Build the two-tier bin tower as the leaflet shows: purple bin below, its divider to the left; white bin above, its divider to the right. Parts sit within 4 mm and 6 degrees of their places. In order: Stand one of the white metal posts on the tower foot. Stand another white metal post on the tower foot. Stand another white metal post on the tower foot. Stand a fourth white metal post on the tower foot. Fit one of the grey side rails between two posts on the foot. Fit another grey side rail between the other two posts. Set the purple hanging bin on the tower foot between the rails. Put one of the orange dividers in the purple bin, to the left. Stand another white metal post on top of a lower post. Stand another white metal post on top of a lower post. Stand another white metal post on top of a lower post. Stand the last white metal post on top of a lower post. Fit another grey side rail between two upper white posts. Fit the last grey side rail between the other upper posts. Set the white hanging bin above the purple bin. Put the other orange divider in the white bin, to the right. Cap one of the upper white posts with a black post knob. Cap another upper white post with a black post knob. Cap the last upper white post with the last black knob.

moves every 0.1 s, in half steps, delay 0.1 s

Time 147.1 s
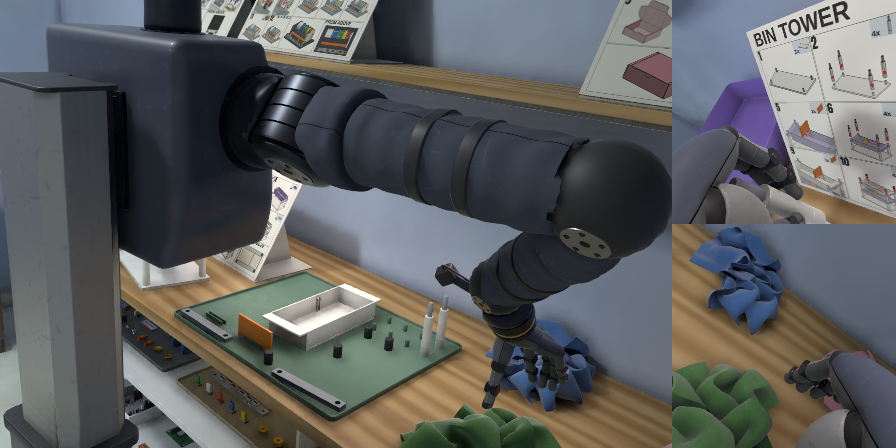C518 R578627453500600500578500563096t515488623i521606624m504606625r487607622l472604602e560532372 L404613661500600506503506400009t516465624i524442625m506440625r490457556l478458551e366556564

L452508538502488500500
L474514520500492500500
L490510506
hold
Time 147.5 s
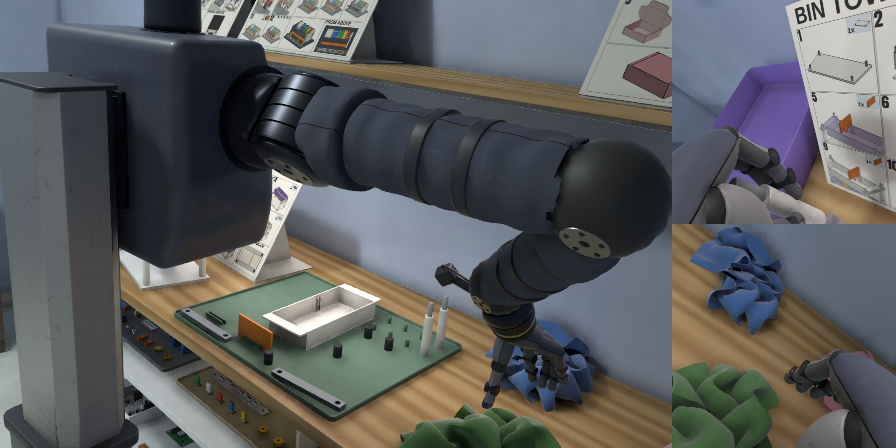C518 R578627453500600500578500563096t515488623i521606624m504606625r487607622l472604602e560532372 L396615667500600506509506401009t516465624i524442625m506440625r490457556l478458551e370558565

L500498500
L500498500
L500502500
L502506500498500500500
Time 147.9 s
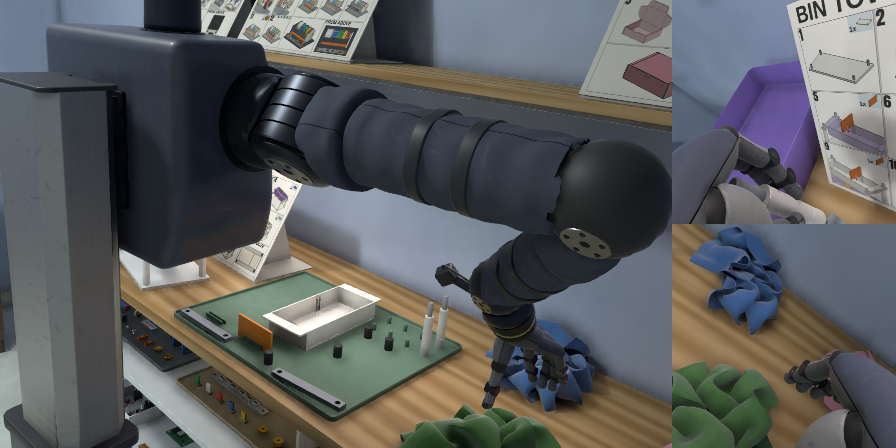C518 R578627453500600500578500563096t515488623i521606624m504606625r487607622l472604602e560532372 L396615667499600506509506401009t516465624i524442625m506440625r490457556l478458551e370558565

L502508500496500502500
L502508500
L502508500498500500500i497509497
L500510500
